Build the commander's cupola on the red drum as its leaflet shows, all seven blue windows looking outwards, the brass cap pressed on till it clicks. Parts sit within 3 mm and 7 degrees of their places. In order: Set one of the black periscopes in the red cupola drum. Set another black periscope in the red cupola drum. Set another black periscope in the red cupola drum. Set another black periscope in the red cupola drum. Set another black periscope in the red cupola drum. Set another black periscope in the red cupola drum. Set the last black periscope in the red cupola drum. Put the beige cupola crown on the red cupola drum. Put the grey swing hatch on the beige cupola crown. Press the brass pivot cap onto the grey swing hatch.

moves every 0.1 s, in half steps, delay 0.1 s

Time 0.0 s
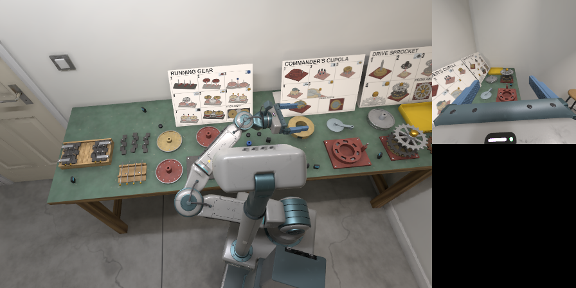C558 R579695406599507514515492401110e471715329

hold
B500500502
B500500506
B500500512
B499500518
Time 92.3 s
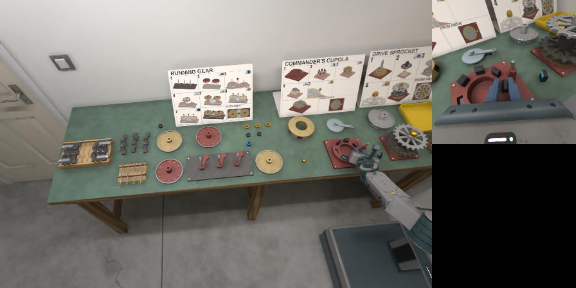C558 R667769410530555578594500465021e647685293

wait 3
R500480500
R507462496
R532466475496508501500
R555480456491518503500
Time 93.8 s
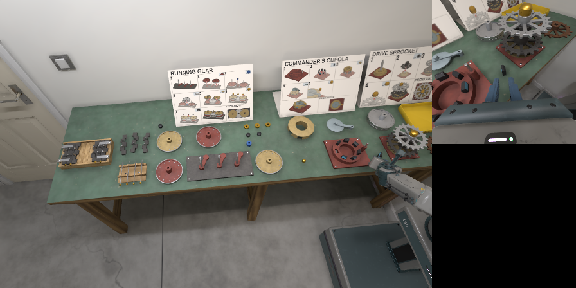C558 R687765395542563565584500446020e660667293

hold
R511504517501502501509
R522510534
R529514544500504500500
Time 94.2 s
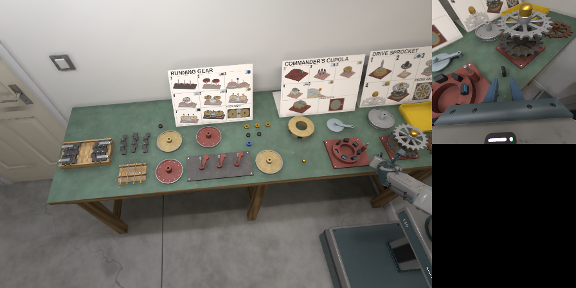C558 R688766397543563565583500445029e659668294

R530518546500506500500
R525520540
R518520530500502500500
R512524519
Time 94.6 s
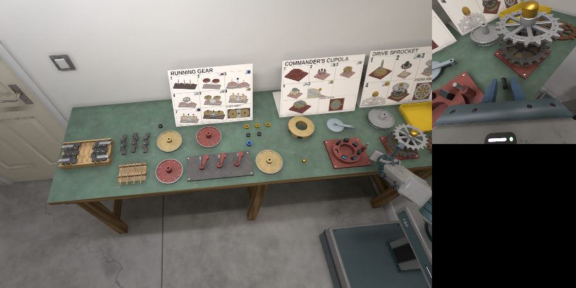C558 R694770406545563564582500442029e653673304

R508526511
R504516504
hold
hold
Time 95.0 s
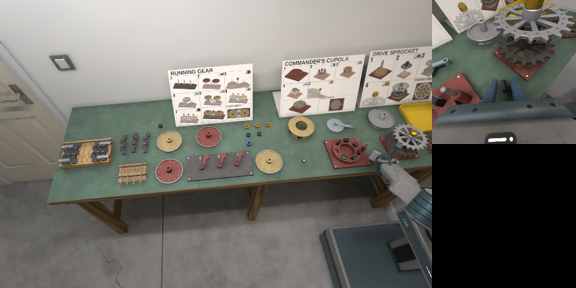C558 R696774408545563563581500442029e648679308

hold
hold
R500500500500500500471
hold
hold
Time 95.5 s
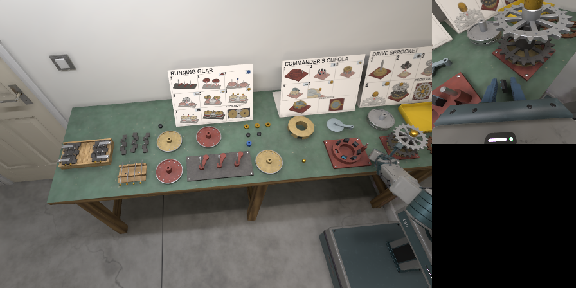C558 R696774408545563563581500442021e648679308

hold
hold
hold
R500478500
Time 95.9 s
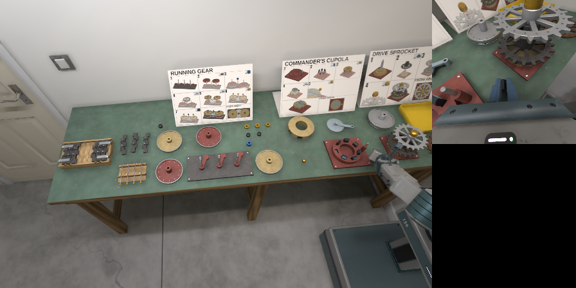C558 R696774408545563563581500442011e648679308

R500454500
R494430500500498500500
R484416501500494500500
R463416505501486499500
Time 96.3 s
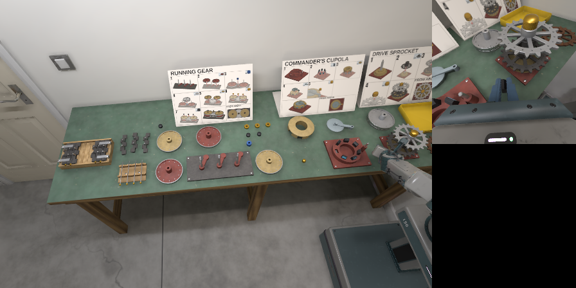C558 R694763408544563564582500443011e656669306

R443422507501478499500e564446469
R423436510501472499500e554460473
R412452510501468499500e540474481
R405470511501466499500e520488486
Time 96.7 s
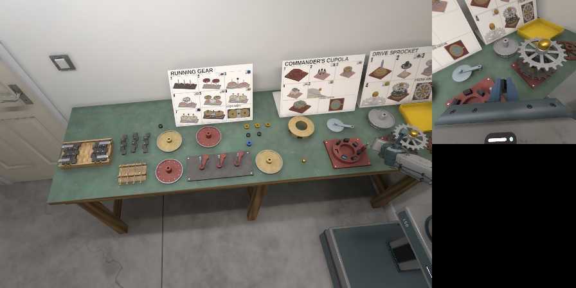C558 R681747410532563571591500458011e671656300

R404486509500464500500e503500492
R405504511500464500500
R406520510500464500500
R408538508501466501500
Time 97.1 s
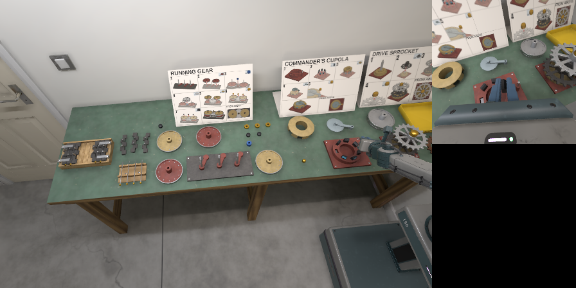C558 R660745412513562577599499484011e672655298

R415552507501468501500
R433556503500474500500
R452554502500482500500
R474548502500490500500
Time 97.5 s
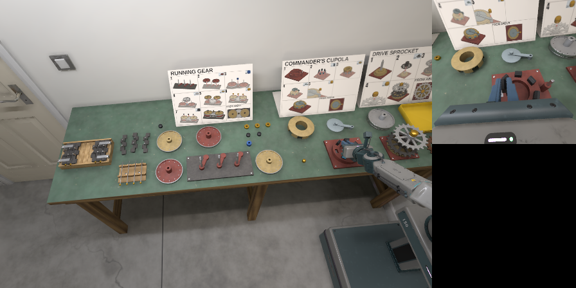C558 R644756413497562578600499505011e659667296

R490540501499496501500
R499524501
hold
hold
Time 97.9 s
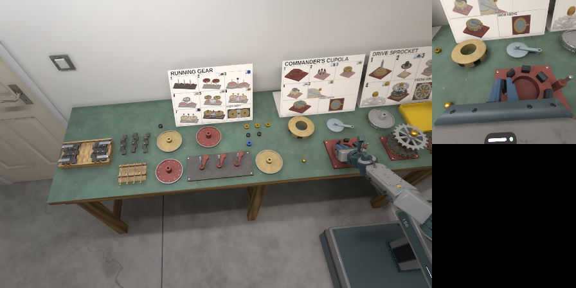C558 R641764413494563578600500508011e652677295

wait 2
R500502500
R500504500501498499500
R500506500
R500508500
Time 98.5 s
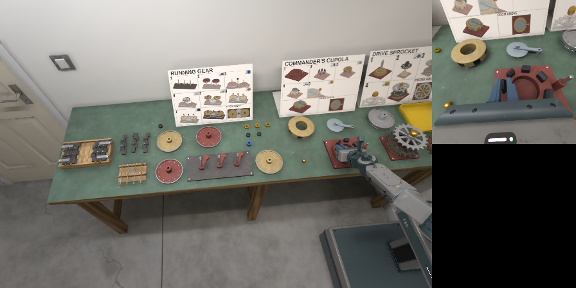C558 R641764413494562578600500508011e651678294

R500508500
R500506500
R500506500
R500506500
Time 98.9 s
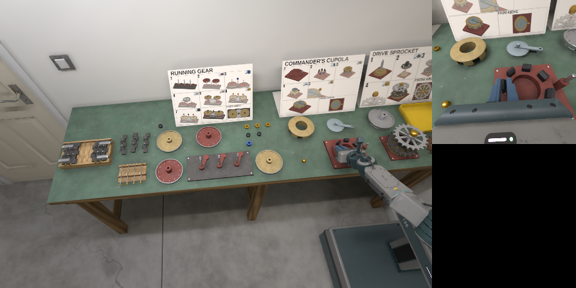C558 R641766413494562578600499509011e649680294

R500506500
R500506500
R500508500
R500510500
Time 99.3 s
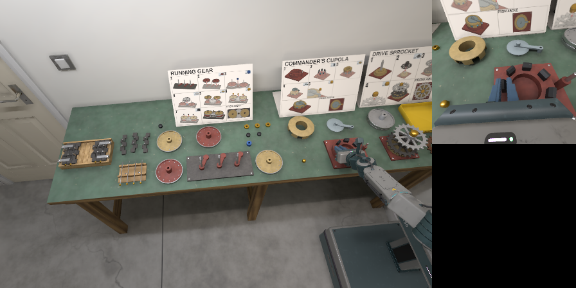C558 R641767413494562578600499509011e648682293

R500508500
R500506500
R500504500
hold
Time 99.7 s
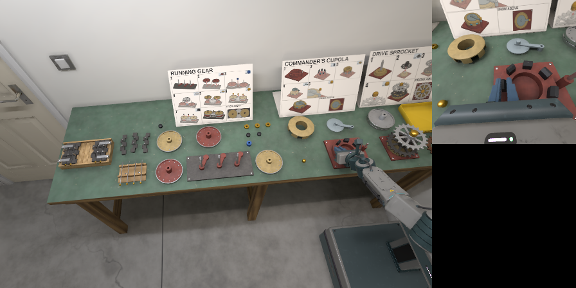C558 R641769413494562578600499509011e647684293

R500502500
hold
hold
R500502500500500500510
R500502500500500500509
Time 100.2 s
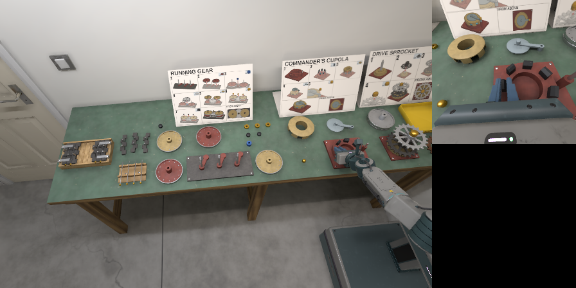C558 R641769413494562578600499509016e647685293

hold
hold
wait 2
R500478500
R497458503499496501500
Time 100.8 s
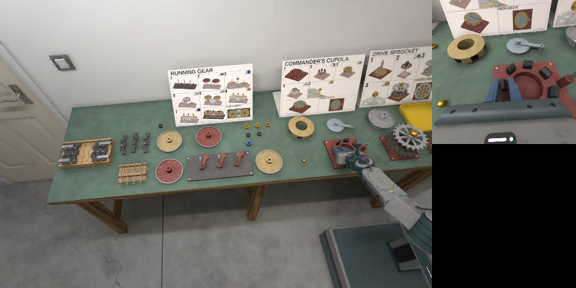C558 R641769413494562578600499509020e647685293

R484458510496486501500
R471470516492476500500
R461482520489470497500
R461490523489468497500
